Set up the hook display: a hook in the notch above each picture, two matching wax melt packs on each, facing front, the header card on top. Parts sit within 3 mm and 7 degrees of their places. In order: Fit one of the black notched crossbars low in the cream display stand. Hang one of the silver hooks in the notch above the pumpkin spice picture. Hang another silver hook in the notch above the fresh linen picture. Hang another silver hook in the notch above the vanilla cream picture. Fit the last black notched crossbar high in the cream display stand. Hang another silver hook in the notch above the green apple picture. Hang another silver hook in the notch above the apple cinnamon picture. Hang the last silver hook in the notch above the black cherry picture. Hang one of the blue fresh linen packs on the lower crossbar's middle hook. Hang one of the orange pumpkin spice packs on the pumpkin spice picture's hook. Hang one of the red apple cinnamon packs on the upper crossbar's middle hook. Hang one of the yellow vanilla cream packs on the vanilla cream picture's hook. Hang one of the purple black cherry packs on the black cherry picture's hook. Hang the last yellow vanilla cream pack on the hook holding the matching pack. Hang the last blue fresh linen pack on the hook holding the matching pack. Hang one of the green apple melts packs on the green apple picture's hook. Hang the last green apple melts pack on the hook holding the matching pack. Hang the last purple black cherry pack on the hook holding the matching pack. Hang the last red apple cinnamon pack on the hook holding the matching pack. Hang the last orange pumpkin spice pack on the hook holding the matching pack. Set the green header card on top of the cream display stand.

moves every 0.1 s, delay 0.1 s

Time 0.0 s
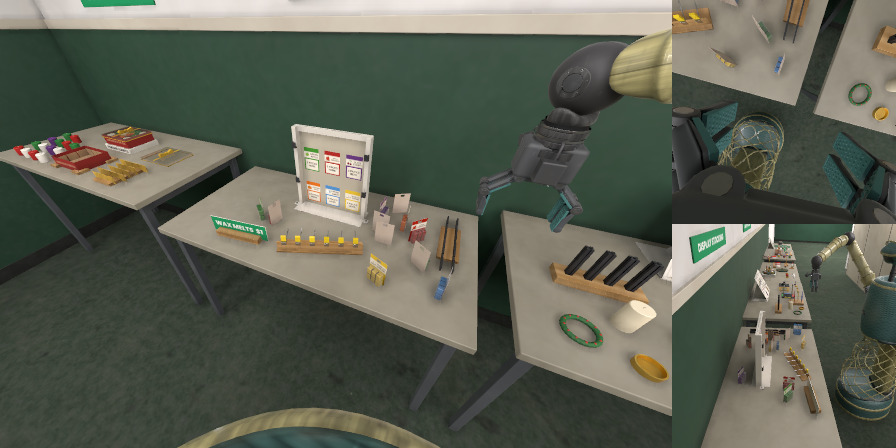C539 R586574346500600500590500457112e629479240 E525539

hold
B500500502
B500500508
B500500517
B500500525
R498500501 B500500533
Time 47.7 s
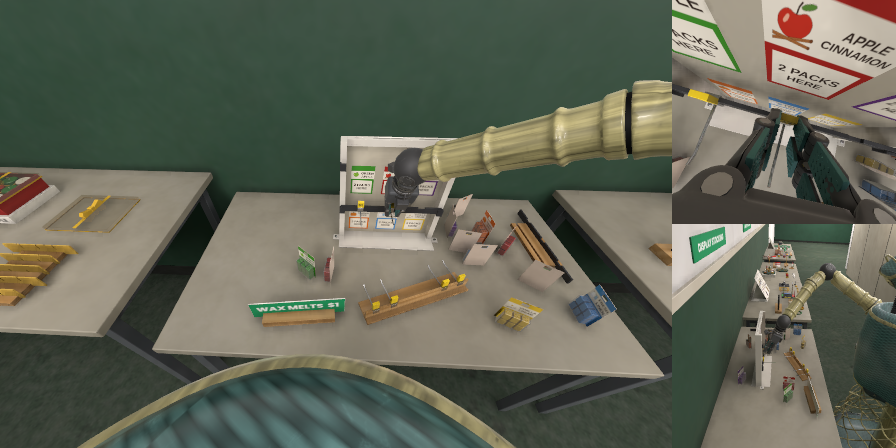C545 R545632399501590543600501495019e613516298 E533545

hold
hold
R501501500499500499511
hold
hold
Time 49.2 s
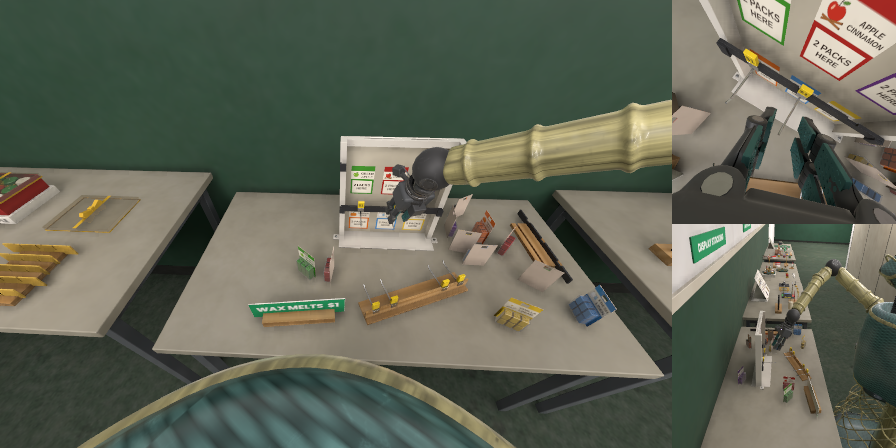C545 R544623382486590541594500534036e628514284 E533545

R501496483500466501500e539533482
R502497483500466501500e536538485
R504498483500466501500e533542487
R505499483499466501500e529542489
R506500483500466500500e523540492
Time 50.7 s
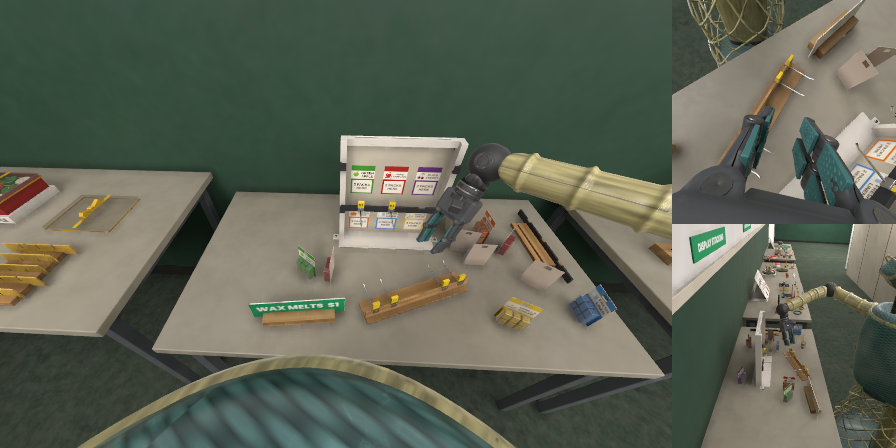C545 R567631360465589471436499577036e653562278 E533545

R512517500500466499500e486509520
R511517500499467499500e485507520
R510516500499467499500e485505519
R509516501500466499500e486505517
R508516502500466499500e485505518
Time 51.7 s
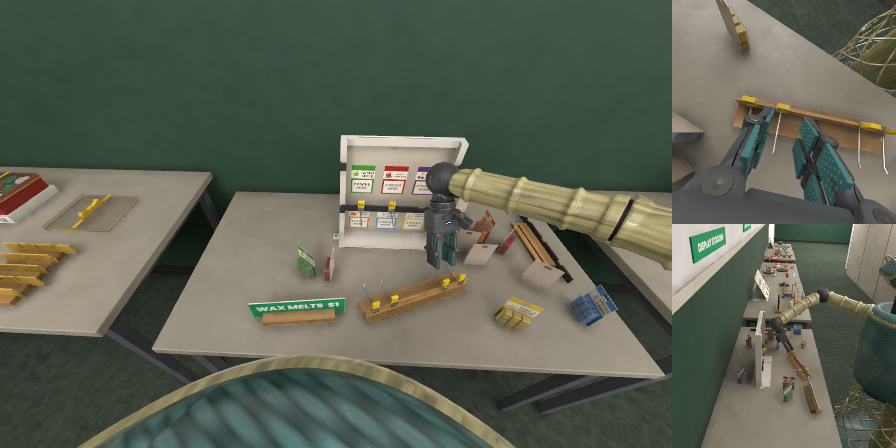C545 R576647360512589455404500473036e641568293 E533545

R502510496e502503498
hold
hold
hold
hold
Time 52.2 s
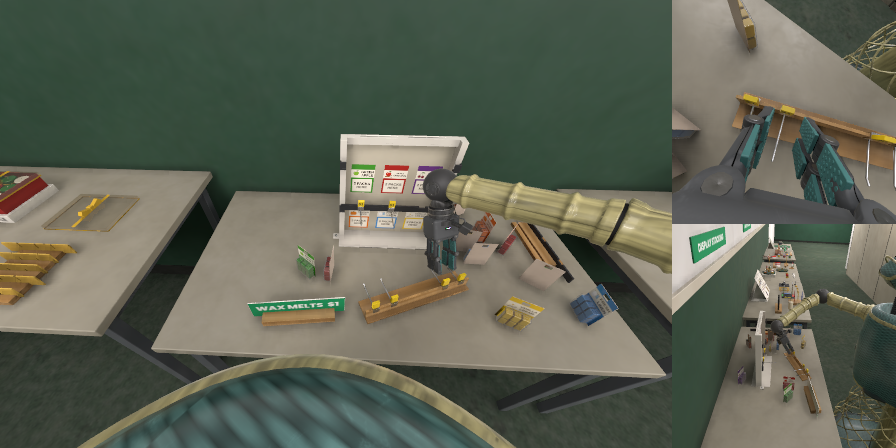C545 R577650358515589456405500469036e642569293 E533545

R501506497
R502512494
R502516492
R503517492e507511496
R502514493
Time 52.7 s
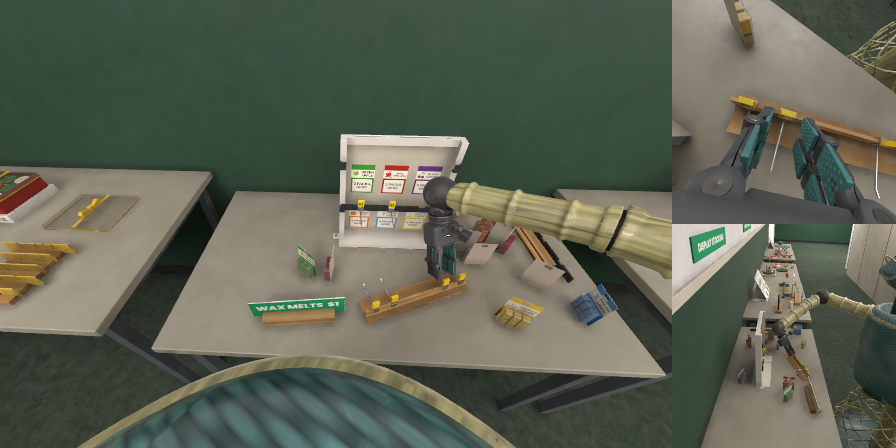C545 R578656356515589456405500469036e642570292 E533545

R502509496500500501476
R500504498
hold
hold
R500498500
R500489500
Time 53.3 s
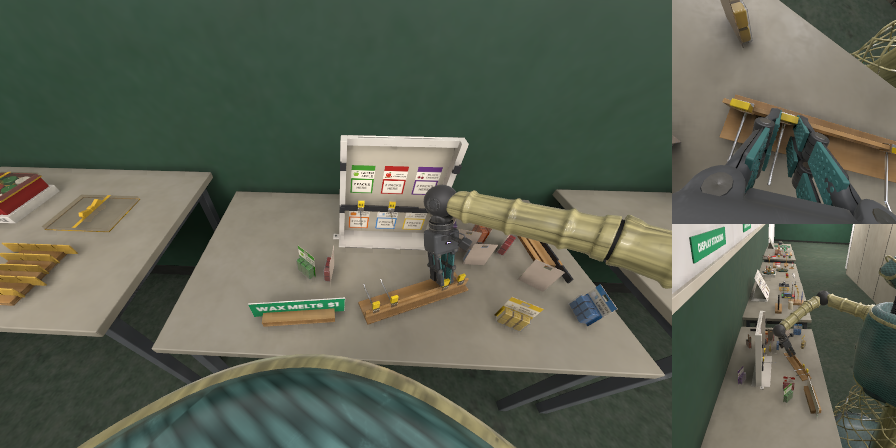C545 R578660354514589456405500469019e644574291 E533545

R499478500500501500500
R499473500500506499504e502488497
R498474501500512500500e504493495
R498478504500521500500e507494491
R498481506500529500500e508494490
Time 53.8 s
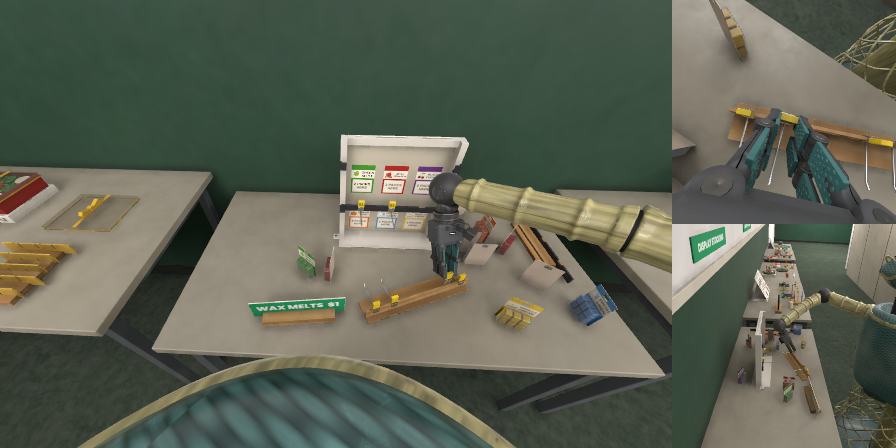C545 R578649354510589455402500478019e645569289 E533545

R497484506500532500500e510498488
R497484506501533500500e510497488
R497485506501533500500e511496486
R497484507501533500500e512495484
R496485508500533500500e512494483
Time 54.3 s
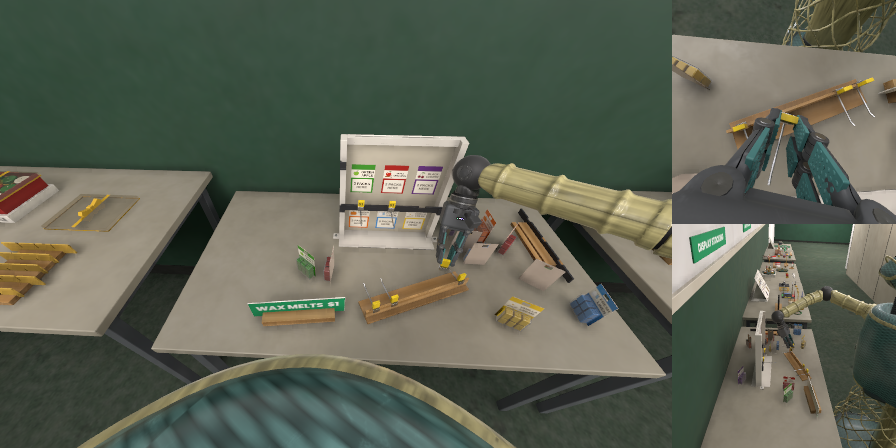C545 R576638358481589459410500543019e651565281 E533545

R496485509500533501500e511494484
R496485509501533500500e512494482
R496485509501533500500
R496487509500533500500
R496488510500534500500e509488483
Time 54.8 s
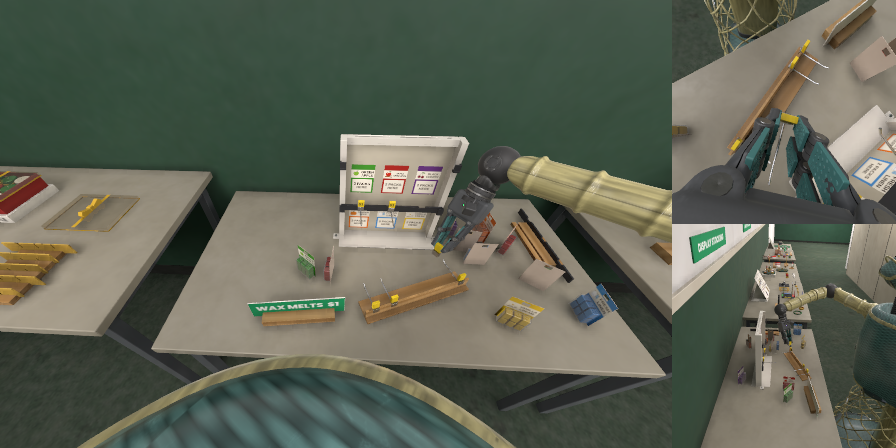C545 R574630363461590479453500588019e657560272 E533545

R495488511501533500500e508489484
R495489512501533500500e505485487
R495490513500533499500e502481490
R494492514500533499500e499480494
R494493515500533500500
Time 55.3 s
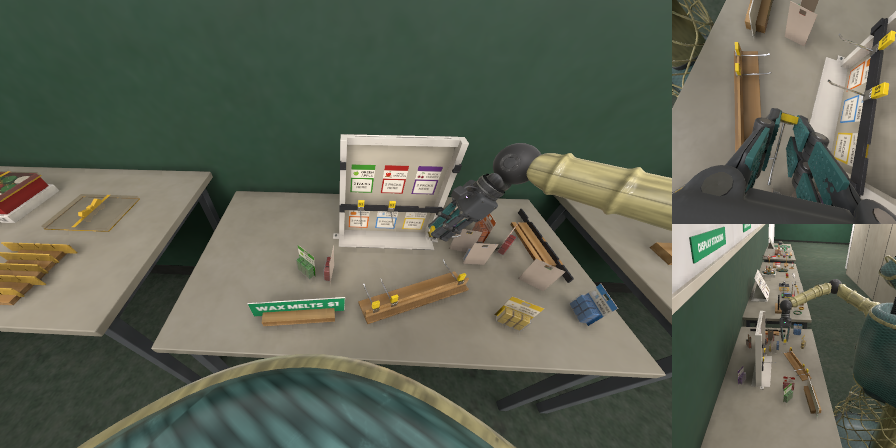C545 R572624370457590506515500599019e659551266 E533545

R496494514500534500500
R497496514500534500500e491469500
R497497515500533499500e487468504
R498498515500533499500e481464509
R498498515500533499500e477462512
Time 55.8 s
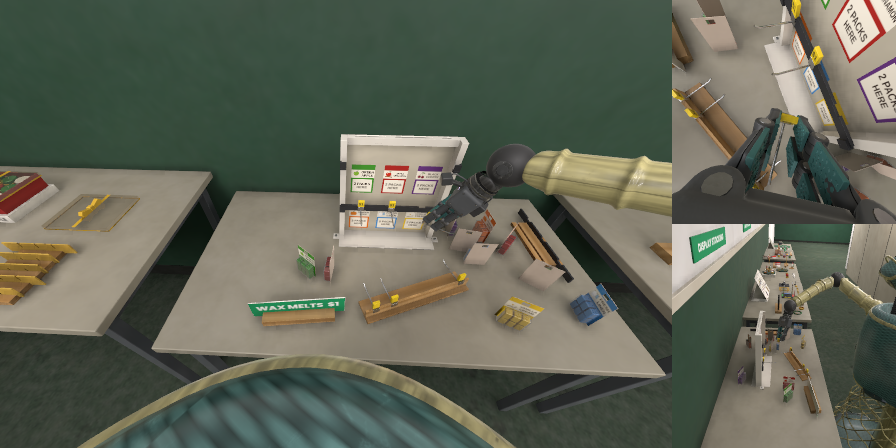C545 R570622378469590531571500570019e653533267 E533545

R499499514500534499500e473462514
R499500514499534500500e469465517
R499501514499532500500e468470519
R500501515500530499500e469476520
R500503516500523499500e474486520
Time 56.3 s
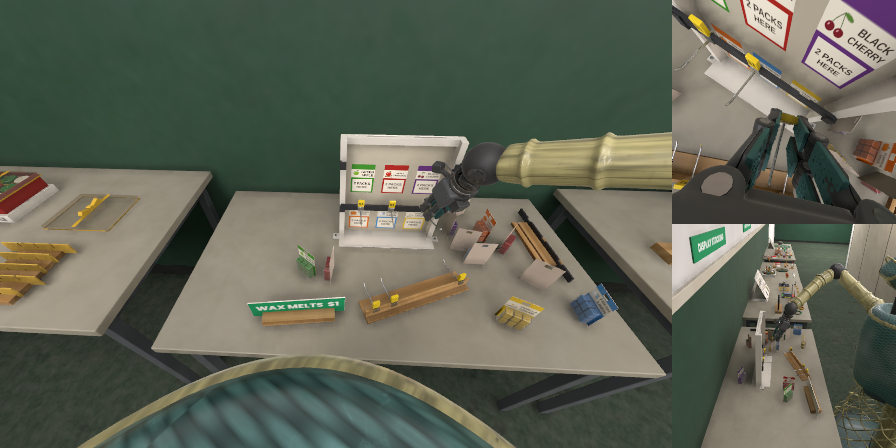C545 R569622386493591542599501515019e637516276 E533545

R501504518500515500500
R501504518500508500500
R500504514
R500502507
hold
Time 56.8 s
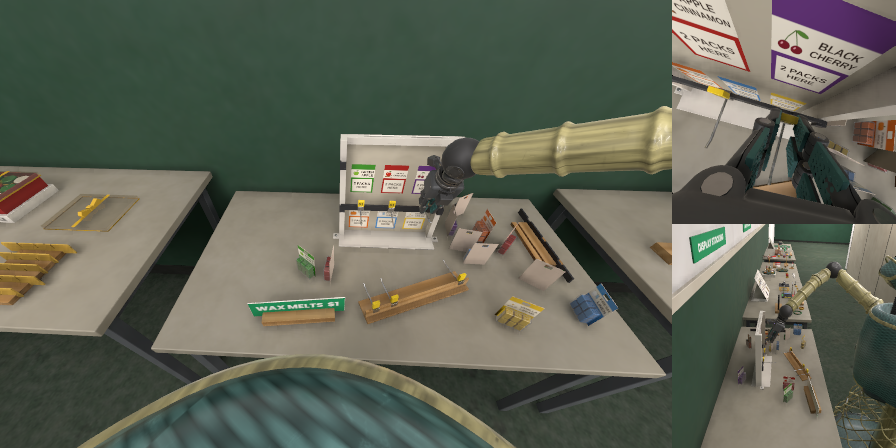C545 R569624394502591542600500496019e630516283 E533545

hold
hold
R501502504
R502505508
R502505507
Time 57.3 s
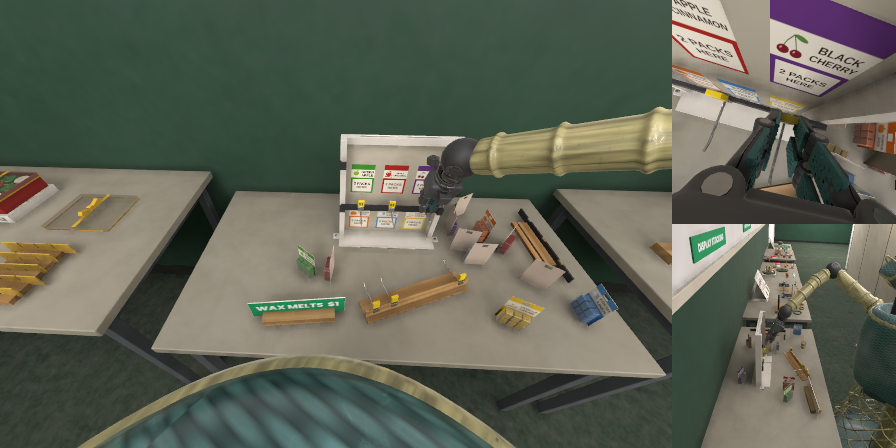C545 R570625396502591542600500496019e630517285 E533545

R501504505
R500507502501501500500
R499512501e502508504
R496510501e500507505
R494504501
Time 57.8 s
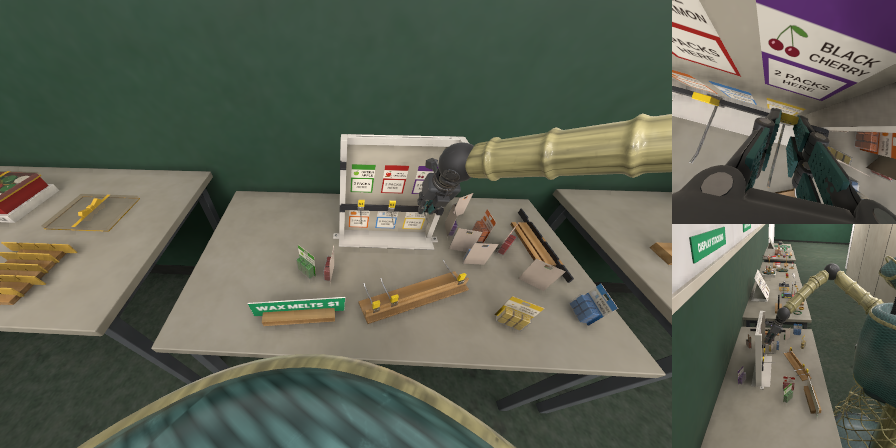C545 R570629398502590543600500495020e630520287 E533545

R496503500
R501503500
R502503499
R502503499
hold
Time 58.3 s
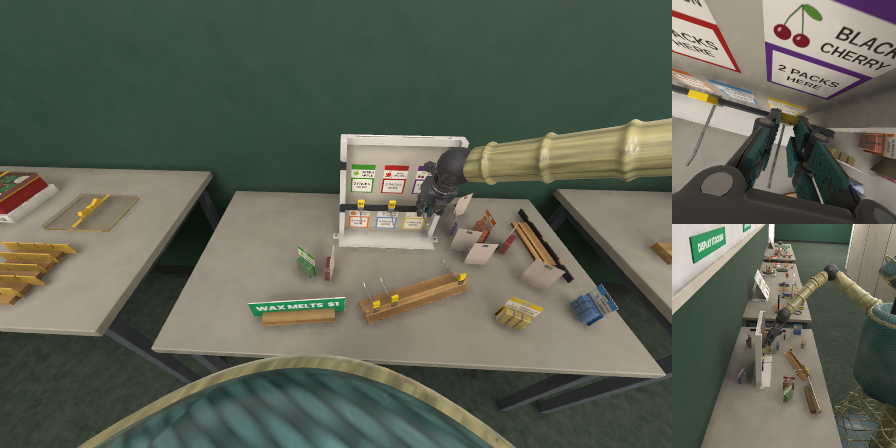C545 R570631398502590543600500495019e630520287 E533545

R500501500499500500500
R501501500
hold
R501501500500500500511
hold
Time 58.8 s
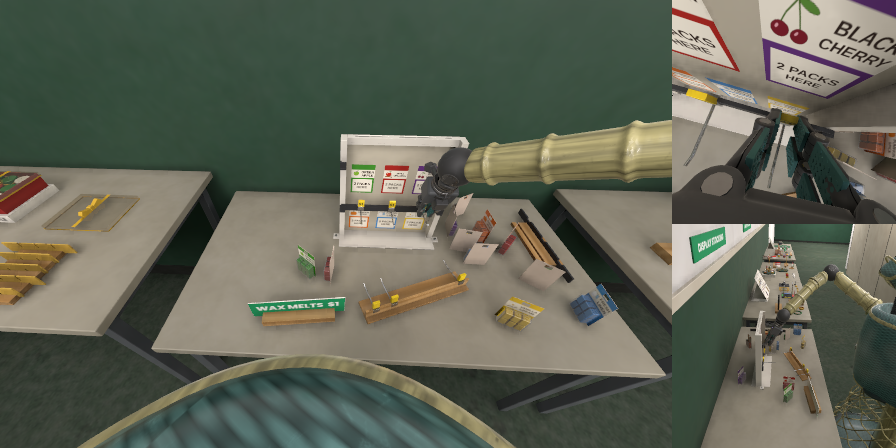C545 R570631398501590543600501495019e630520287 E533545

R500501500
hold
R499498499
R499489495
R499481489
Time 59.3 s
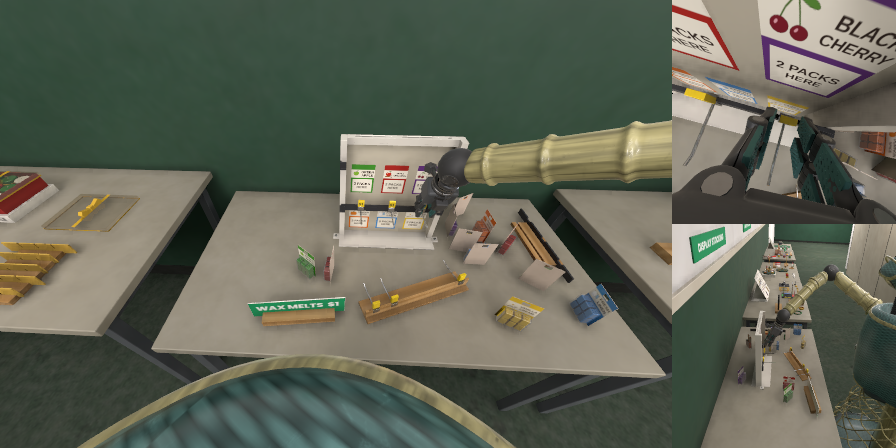C545 R570631397501590543600501495030e630519286 E533545

R499481478e507486483
R501486470499500500500e511487479
R509491470497500500500e513491478
R519495472494500500500e516496477
R530495472492499500500e522500472
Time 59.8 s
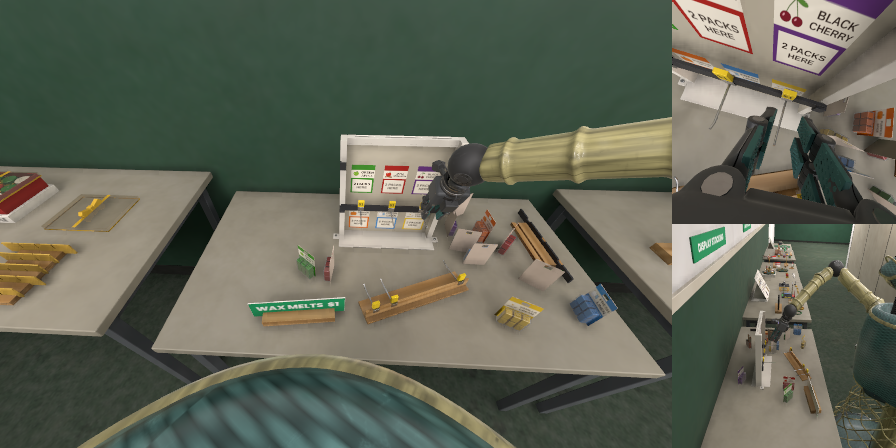C545 R572622384502591540600500495030e636513274 E533545

R540494471491499500500e526503468
R546495473490500501500e526506468
R549497478490500501500e524508471
R550498484491500500500e521511475
R553499489492500500500e519512478
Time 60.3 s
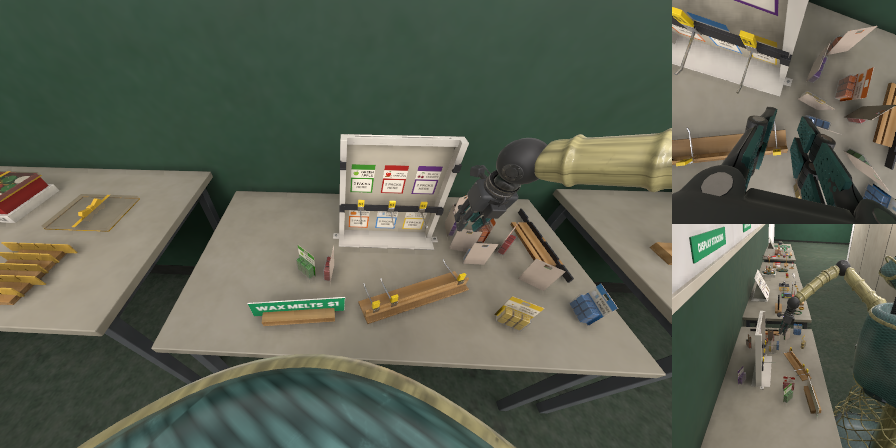C545 R596620370500597525600501496030e650516257 E533545

R555501494493500500500e516513484
R554503500494500500500e513514490
R553507505494500500500e510516496
R552508509495500499500e507516502
R550511513496500499500e505517507
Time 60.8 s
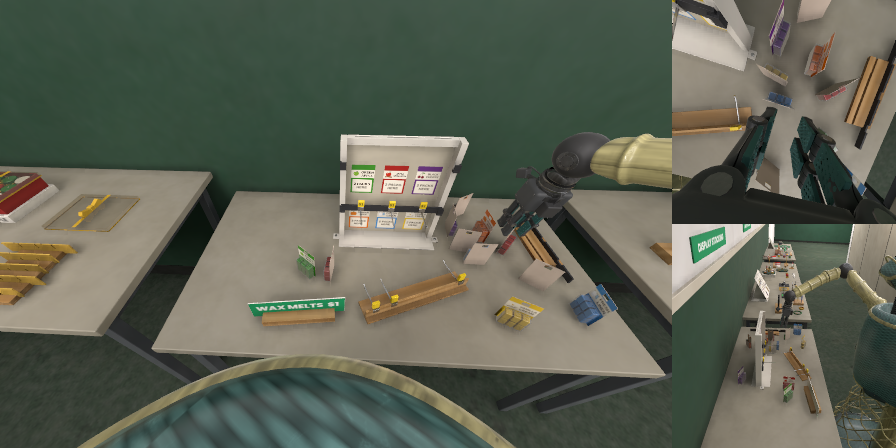C545 R626622369500599513600501496030e657525252 E533545

R549513516496500499500e503519511
R547517518497500500500
R546518520497500500500
R544519521497500499500
R543520523498500499500e496526525
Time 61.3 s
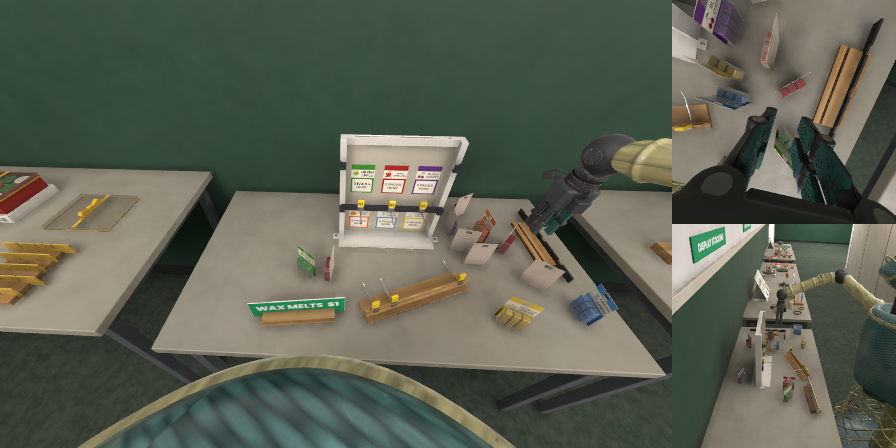C545 R653630378499600506600501496030e657536262 E533545

R542522524498500499500e495531526
R542523524498500499500e491531530
R540524525e488531532
R537523526499500498500e485535534
R530523521499500498500e484532532
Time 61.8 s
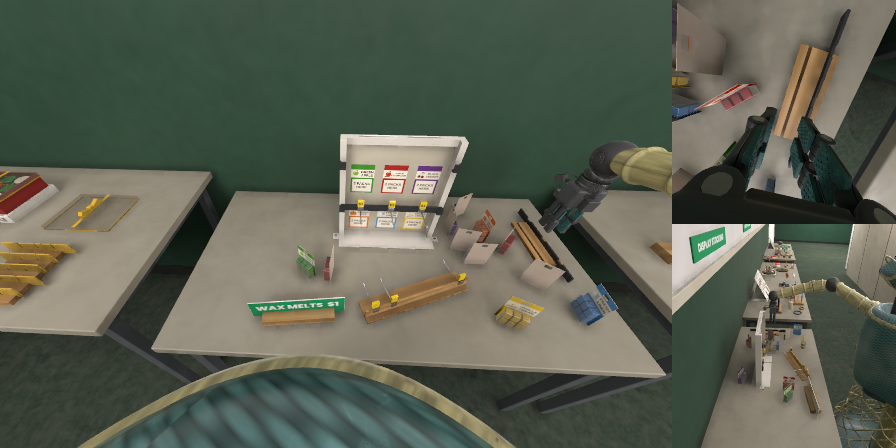C545 R674642389498600501600502496030e653551275 E533545

R522523516499500499500e485530527
R512519510
R504514505
R500507502
hold
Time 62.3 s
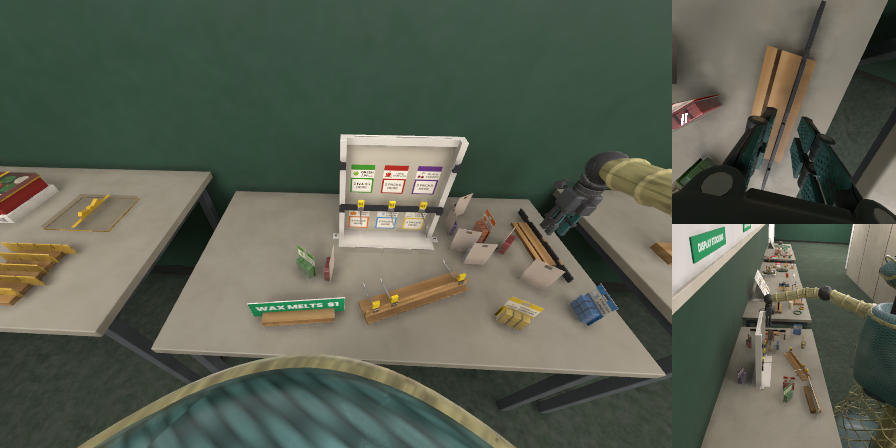C545 R684653396499600499600501496030e647565287 E533545

hold
hold
R500508500
R500516500
R500523499
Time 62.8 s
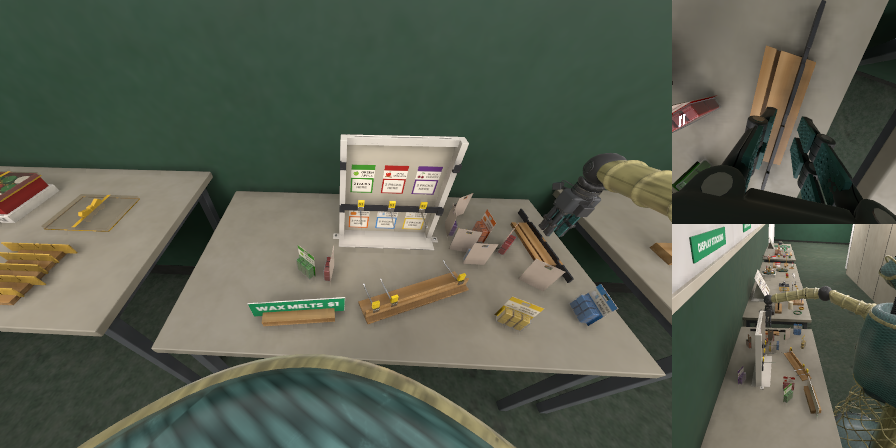C545 R685656396499600499600501496030e647567287 E533545

R501524499500500499500
R501519500
R500512500
R500505500
hold
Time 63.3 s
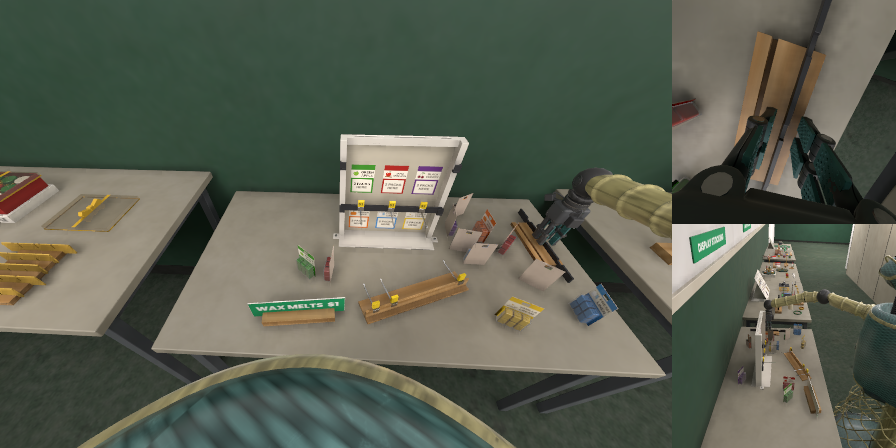C545 R685666396500600499600500496030e646572288 E533545

hold
R499500500501500500470
hold
R500499500
hold
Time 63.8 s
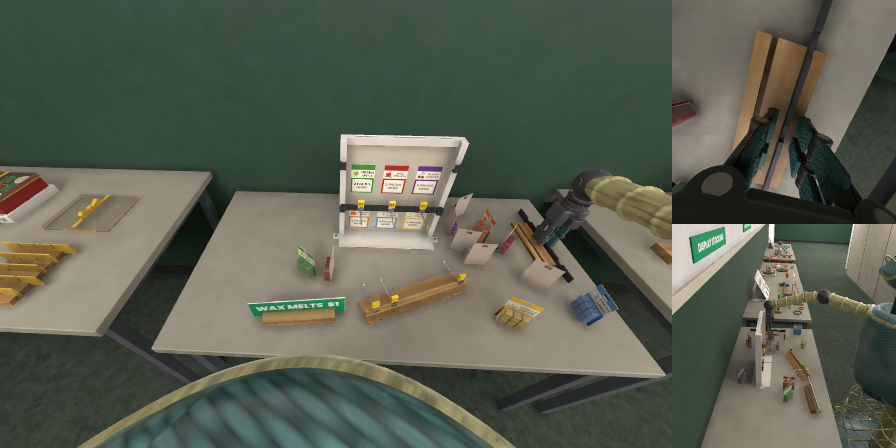C545 R685666396500600500600500496016e646572288 E533545

hold
hold
R500497500
R499488500
R499478499e504489496
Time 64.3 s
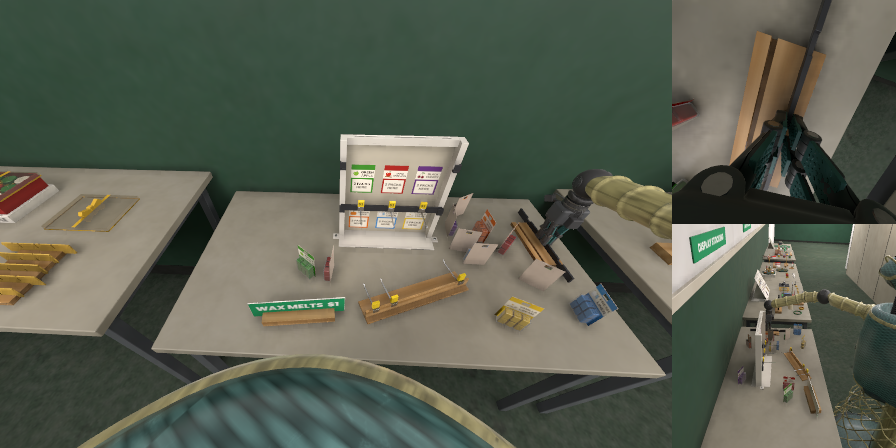C545 R685665396500600500600500496006e646570287 E533545

R496468499499502500500e503484494
R490462499499503501500
R481458499500505501500
R473457496500508501500
R466459494500510501500
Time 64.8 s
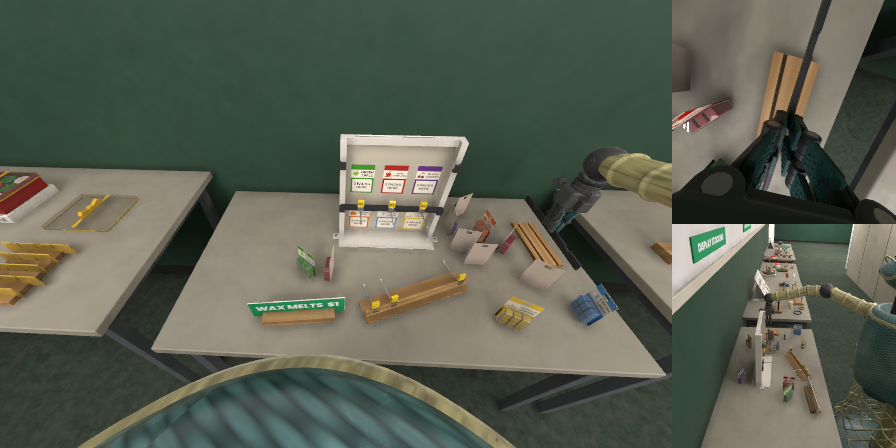C545 R677644395500600500599500488006e649555282 E533545

R462463492499511501500e504468483
R459467490499512501500e503470484
R458470490500512502500
R454472490500512502500
R453475490500512501500
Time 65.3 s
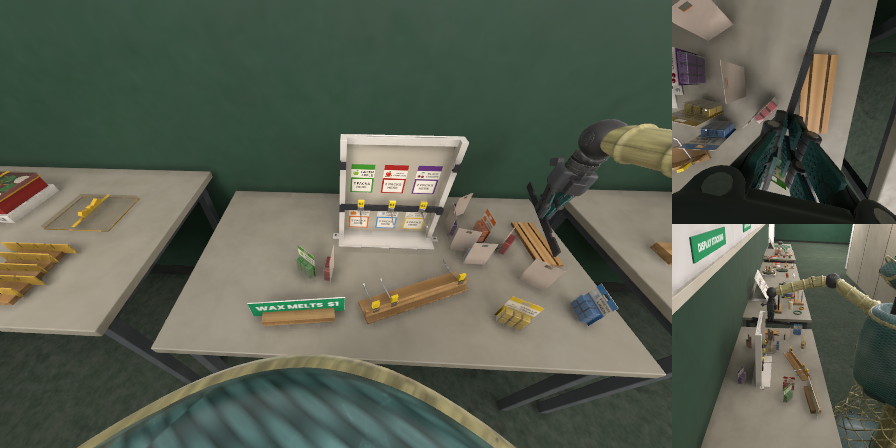C545 R657627391499600501595502468006e650540275 E533545

R452477489500513501500e496473489
R452478488500513502500e496476490
R452479488500513502500e494475491
R451480488501513502500e492474493
R450482489501513501500e490475494
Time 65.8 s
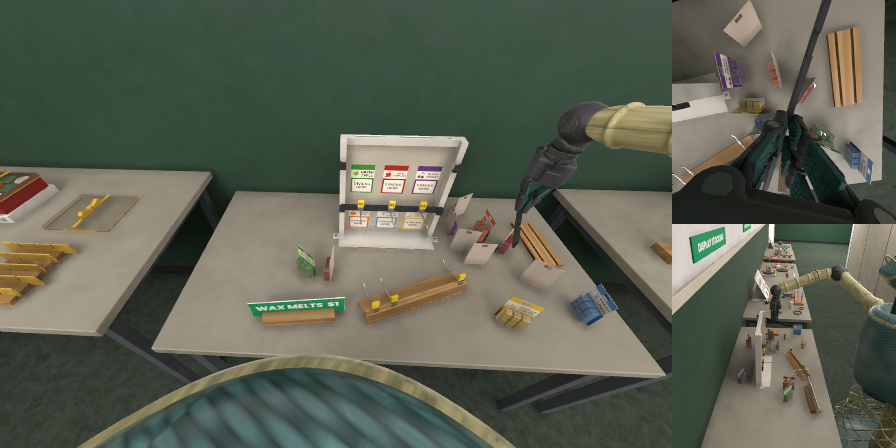C545 R629614384497600503583504444006e646521268 E533545

R450483488500514501500e487475496
R451483489500514502500e485475498
R450482490501514502500e484475499
R450482491501514501500e481475501
R450482493501514501500e478475503
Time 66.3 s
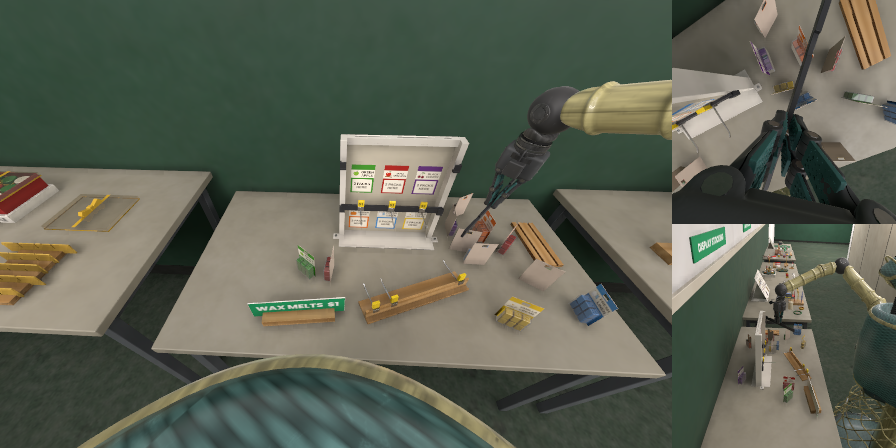C545 R604606379497600506567506426006e640510267 E533545

R450482496501515501500e475475505
R450481497501516501500e472475506
R451481500501516500500e469475508
R451480502501517500500e466476509
R451480507501517501500e463477511
